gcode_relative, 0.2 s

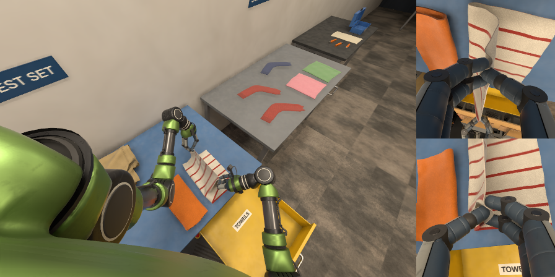R 377 61 955, 17 60 -78, 84 -50 -20, 0, tips 0 -3 141, 12 8 145, -12 3 143. L 501 270 955, -37 -24 -90, 84 -50 -21, 0, tips 0 3 142, 12 -5 144, -12 -3 144. Base. Head 20 55. Camera 101 26 1715, 54 20 -82, 34 -94 0

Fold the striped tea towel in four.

T1 G91 G1 X7.9 Y-5.2 Z-6.6 A1.0 B1.2 C0.2 S0.0
T2 G91 G1 X7.2 Y-5.5 Z-6.3 A0.4 B1.7 C-0.2 S0.0
